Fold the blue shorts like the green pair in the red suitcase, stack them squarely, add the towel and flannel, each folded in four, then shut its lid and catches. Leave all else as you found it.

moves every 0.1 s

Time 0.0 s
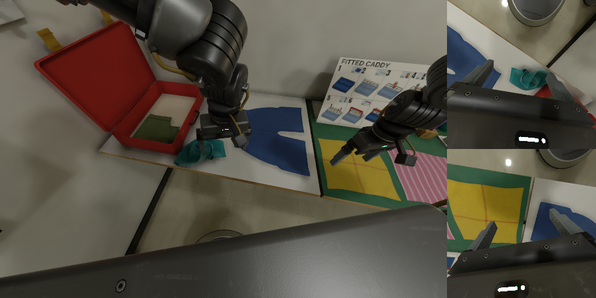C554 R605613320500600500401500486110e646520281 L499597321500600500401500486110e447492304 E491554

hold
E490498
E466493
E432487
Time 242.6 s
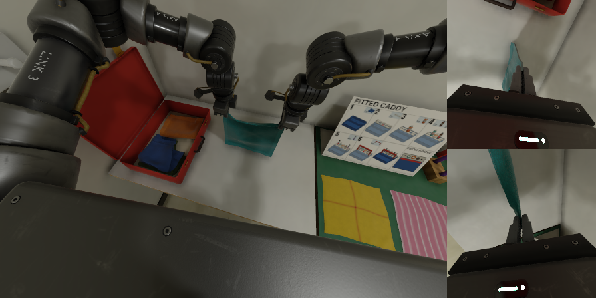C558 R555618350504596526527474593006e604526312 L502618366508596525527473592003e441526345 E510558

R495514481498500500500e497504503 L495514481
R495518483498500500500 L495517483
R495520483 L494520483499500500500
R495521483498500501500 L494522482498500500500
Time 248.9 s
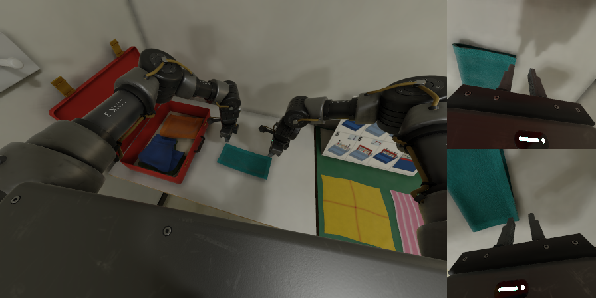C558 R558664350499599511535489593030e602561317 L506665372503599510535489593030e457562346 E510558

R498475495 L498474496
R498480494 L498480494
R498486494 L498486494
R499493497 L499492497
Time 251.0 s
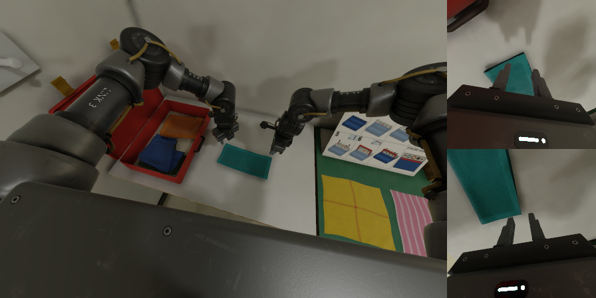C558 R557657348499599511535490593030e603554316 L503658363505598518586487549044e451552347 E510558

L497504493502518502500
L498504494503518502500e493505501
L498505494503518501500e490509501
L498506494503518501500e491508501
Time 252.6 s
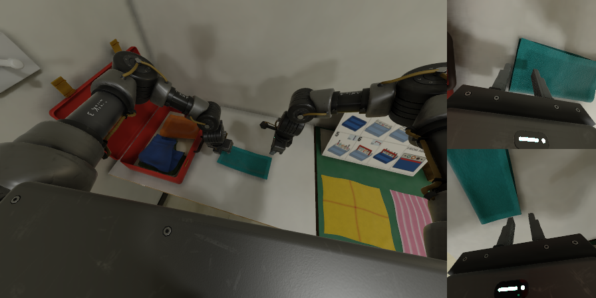C558 R558657348499599511535490593030e603554316 L500670355518596523593491465044e439564348 E510558

hold
hold
hold
L500502500
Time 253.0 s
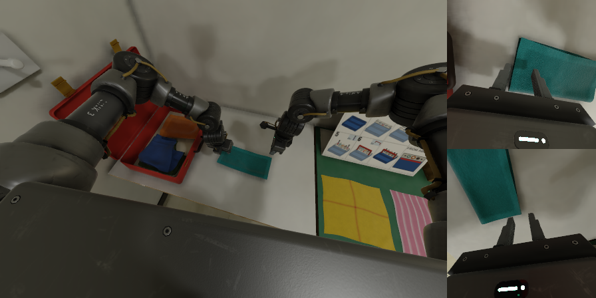C558 R557657348499599511535490593030e603554316 L500670355518596523593491465044e439564348 E510558

L501505500
L501509499
L501512499
L500513500
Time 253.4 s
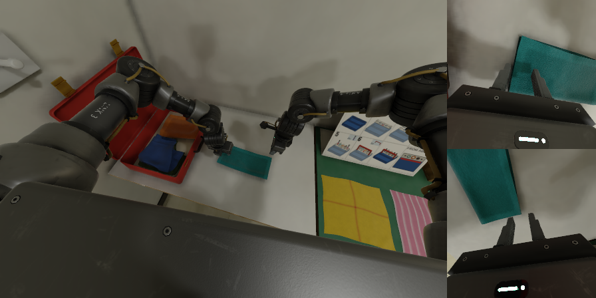C558 R557657348499599511535490593030e603554316 L500673355517596523593491465044e440567348 E510558

L500512500
L500509500
L500506500
L500503500
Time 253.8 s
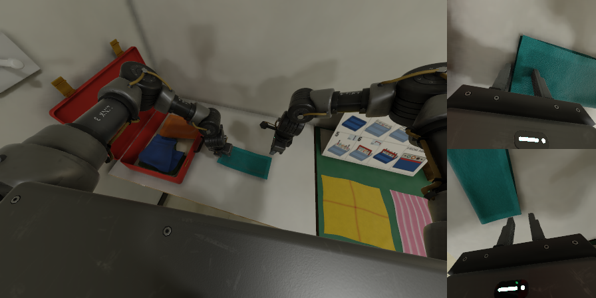C558 R557657348499599511535490593030e603554316 L500677355518596523593491465044e440570347 E510558

hold
hold
R500500500 L501502499500500500495
L502502499500500500489
L503502499
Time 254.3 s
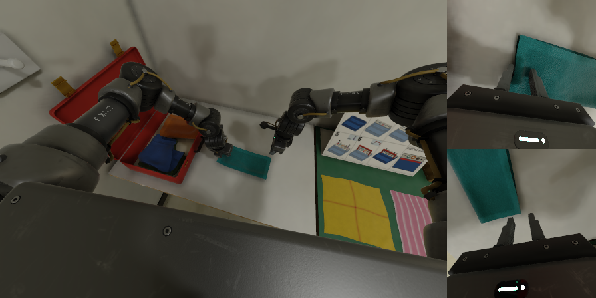C558 R557657348499599511535490593030e603554317 L501677355518596523593491465033e440570347 E510558

L502502499500500501494
L503502499
L502502499500500501494
L503502498
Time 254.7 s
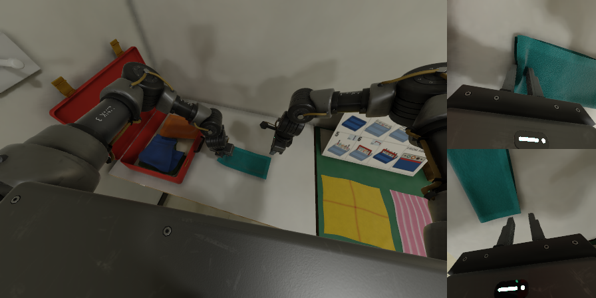C558 R557657348499599511535490593030e603554317 L502677354518596523593491465021e442570347 E510558

L502503499500500500495
L502503499
L502503499500500501494
hold
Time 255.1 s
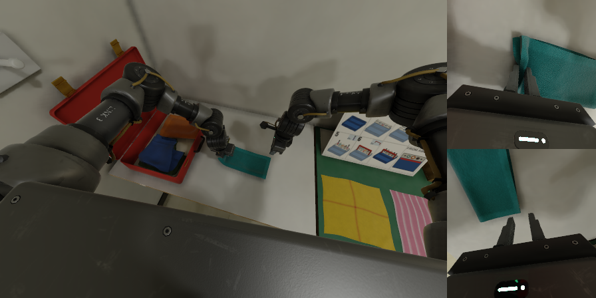C558 R558657348499599511535489593030e603554317 L503677354518596523593491465013e443571347 E510558

L502503498500500500495
L503503498
L503504498499500500495
L503504498499500501495
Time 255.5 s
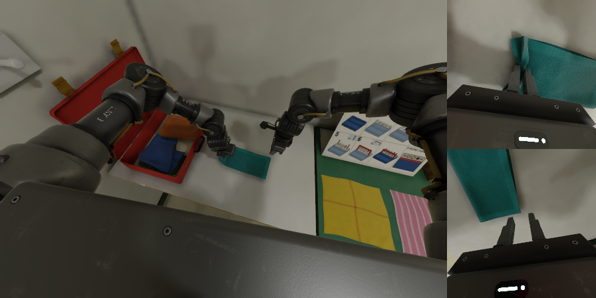C558 R558657348499599511535489593030e603554317 L504676354518596523593491465008e443571347 E510558

L503505498
hold
L501504499500500500500
hold
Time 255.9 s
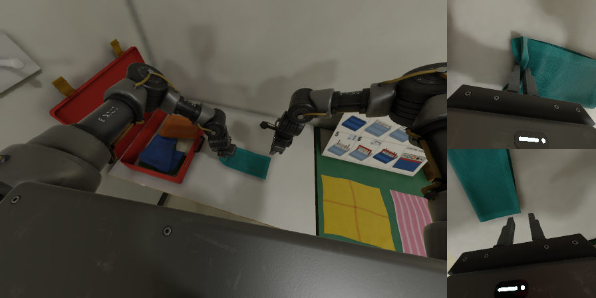C558 R557657348499599511535489593030e603554317 L504676354517596523593491465008e444571347 E510558

hold
hold
L502499499500500501500
L503494499500500502500
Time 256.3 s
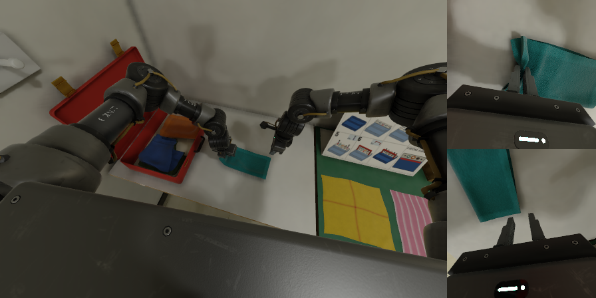C558 R558657348499599511535490593030e603554317 L505675353517596523593492465008e445570347 E510558

L504487499500499503500
L504480500501499503500
L505476500501499503500e514479501
L505476499501499503500
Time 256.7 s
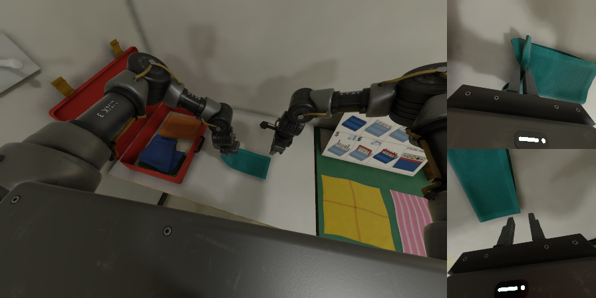C558 R557657348499599511535490593030e603554316 L507668353513596524594496466008e448565347 E510558

L505476500501498504500
L505477500501498504500
L504481500501499503500
L502487500501500502500
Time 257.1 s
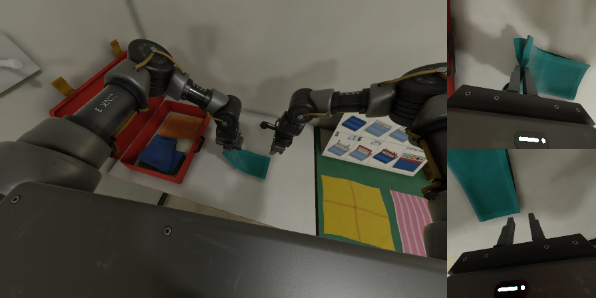C558 R557657348499599511535490593030e603554316 L508659353509596526595500468008e453558347 E510558

L501493500
hold
hold
hold
L501493500500499501500
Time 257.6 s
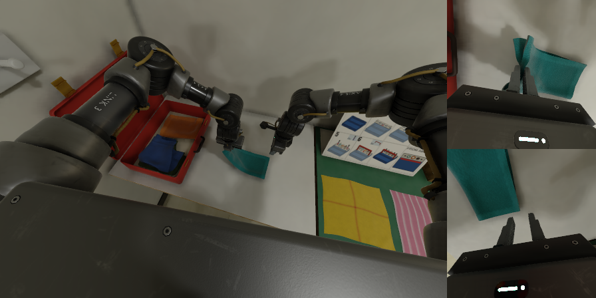C558 R557657348499599511535490593030e603554316 L508658353508596526595501468008e454556347 E510558

L502483501501499502500
L503472502501499502500
L503466503501499503500
L502464504501498503500
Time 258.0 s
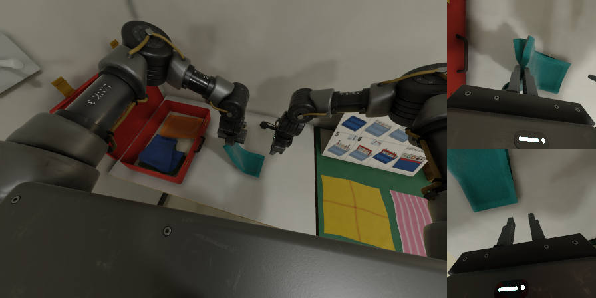C558 R557657348499599511535490593030e603554316 L510647354505596527595504469008e456549347 E510558

L502464505501499503500
L502465506501499503500e504471496
L502465506501499503500e504471495
L501465507501499503500e504471494
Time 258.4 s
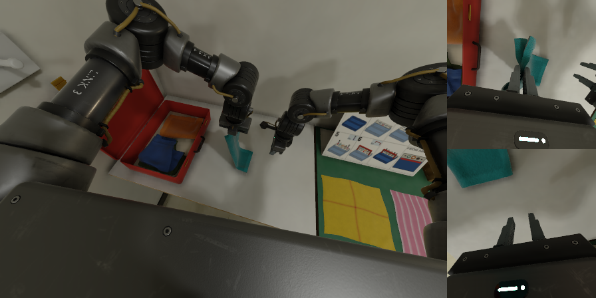C558 R557657348499599511535490593030e603554316 L510634356502596529595507471008e457537345 E510558

L500465507500499503500
L498464509501499503500e500470493
L495463510501499503500e500464490
L491463512501500503500e497463489
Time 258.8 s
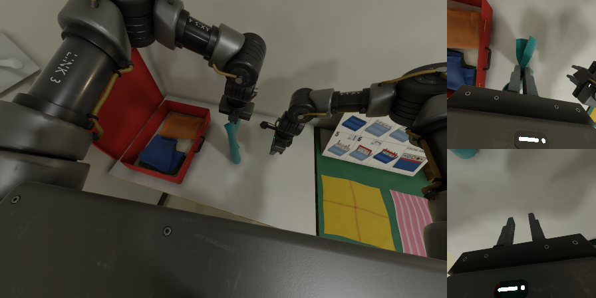C558 R557657348499599511535490593030e603554316 L509617360497595530595511472008e458525342 E510558

L489464512501500503500e493469490
L486466514501500503500e490475492
L485468515500500503500e491473490
L484471516500500503500e493473489
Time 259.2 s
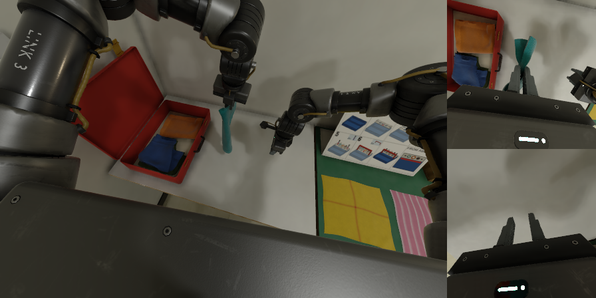C558 R558657348499599511535490593030e603554316 L504604366494595530595515472007e454513338 E510558

L483474515501500503500e492477490
L481479515501500503500e489484494
L479482516501500503500
L475484519501500503500
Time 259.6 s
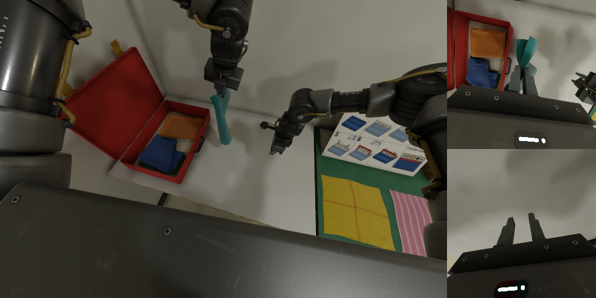C558 R557657348499599511535490593030e603554317 L496596373491595531594519472007e449506335 E510558

L471485520
L469486520501500502500
L467489519501499503500
L467492519
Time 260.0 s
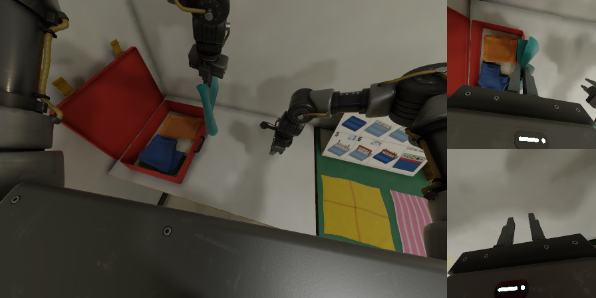C558 R558657348499599511535490593030e603554316 L485591380488594532594521472007e441503335 E510558

L467495518501500502500
L465499518501500502500
L463501518501500502500
L463503517501500502500
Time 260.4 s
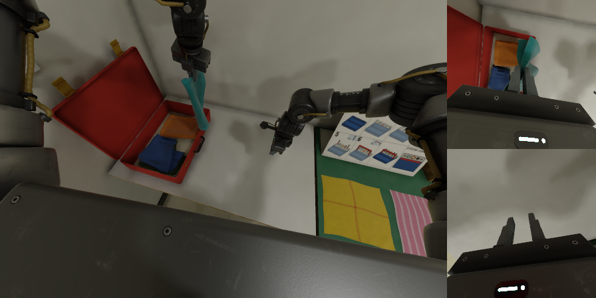C558 R557657348499599511535490593030e603554316 L469590388486593533593524473007e431504335 E510558

L464504516501500502500
L469506513500500502500
L474508510500500502500
L481517507
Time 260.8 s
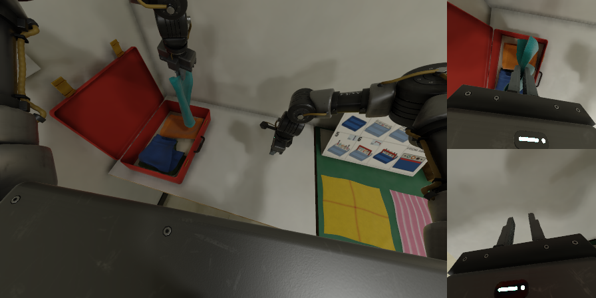C558 R558657348499599511535490593030e603554316 L457593393484593533593526473007e423507336 E510558

L486525504
L491528502
L496522501
L499512500
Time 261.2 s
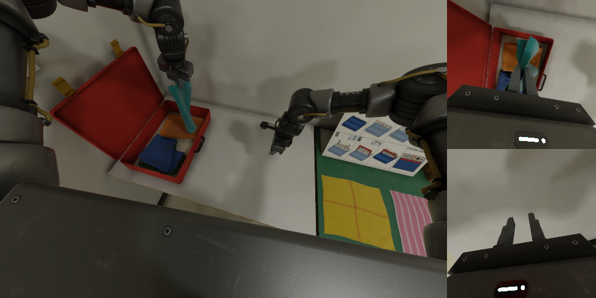C558 R558657348499599511535490593030e603554316 L454603394484593533593526473007e420513338 E510558

L500504499
hold
hold
hold
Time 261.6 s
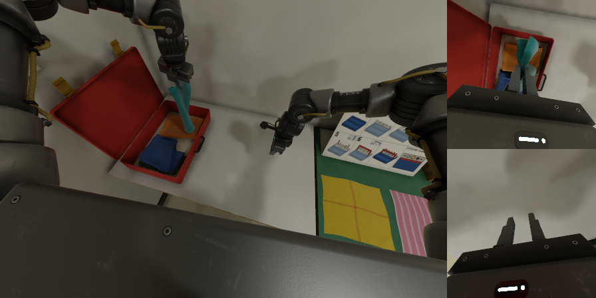C558 R557657348499599511535490593030e603554316 L454603394484593533593526473007e420513339 E510558

hold
hold
L500499500
hold
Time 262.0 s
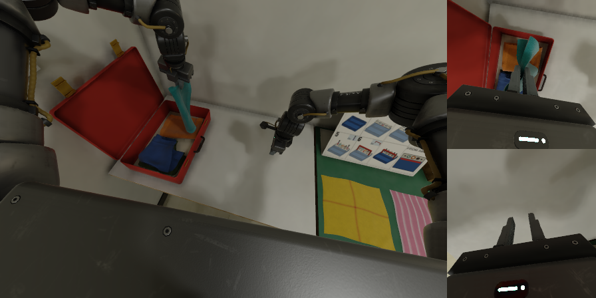C558 R557657348499599511535490593030e603554316 L454603394484593533593526473007e420513339 E510558

hold
hold
hold
hold
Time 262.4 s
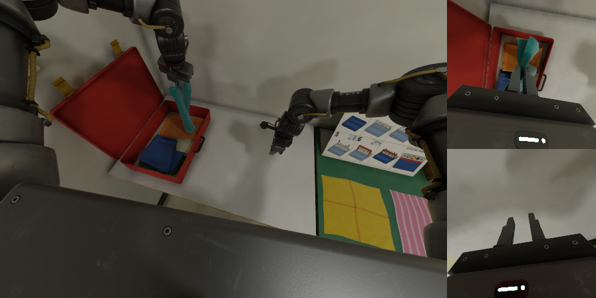C558 R557657348499599511535490593030e603554316 L454603394484593533593526473007e420513339 E510558

hold
hold
hold
hold
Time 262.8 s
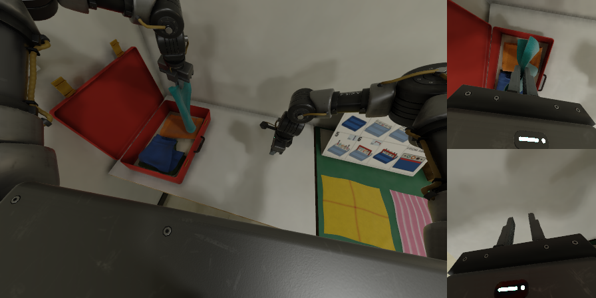C558 R557657348499599511535490593030e603554316 L454603394484593533593526473007e420513339 E510558

hold
hold
hold
hold
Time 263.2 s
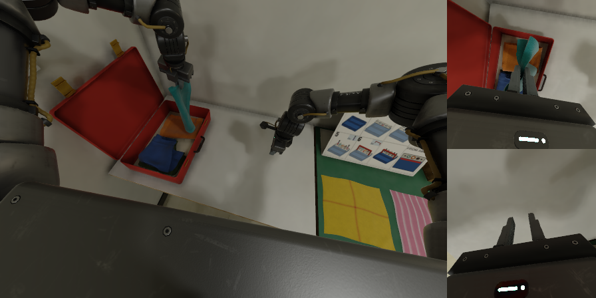C558 R557657348499599511535490593030e603554316 L454603394484593533593526473007e420513339 E510558

hold
hold
hold
hold
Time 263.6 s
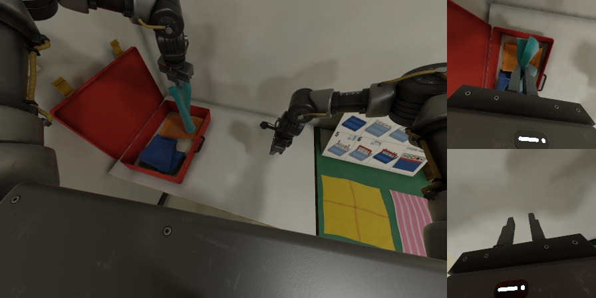C558 R557657348499599511535490593030e603554316 L454603394484593533593526473007e420513339 E510558

hold
hold
hold
hold
hold
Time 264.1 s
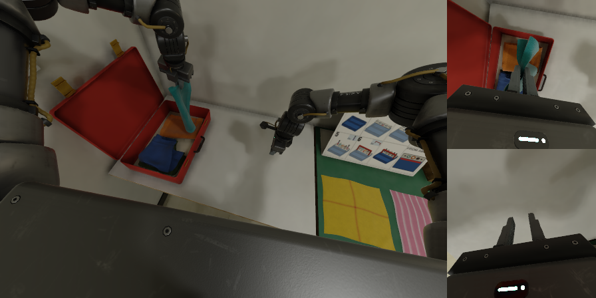C558 R557657348499599511535490593030e603554316 L454603394484593533593526473007e420513339 E510558

hold
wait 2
L502502500500504500500
L504504500500508500500e493506501
L504508501500512500500e487512502
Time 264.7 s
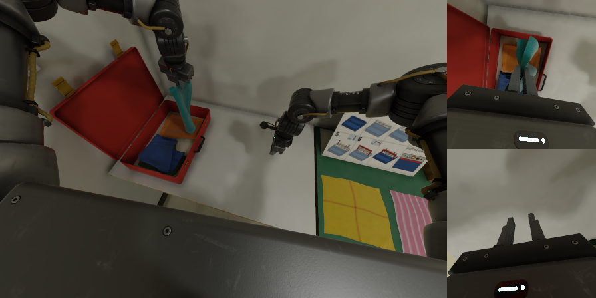C558 R557657348499599511535490593030e603554316 L454604395486593534591526468007e419514339 E510558

L503511501500515499500e484513502
L501515501500515499500e483515502
L499517501500512500500e484519503
L495518502500507500500
